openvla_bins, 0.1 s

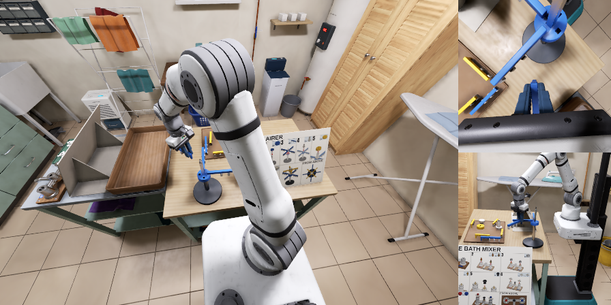R -186 4 706, 17 70 69, -54 66 -53, 11. Base. Head -9 51. Camera 756, 0 -63 -78

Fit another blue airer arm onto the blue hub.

128 133 121 128 119 117 0 128 128 128 128 128
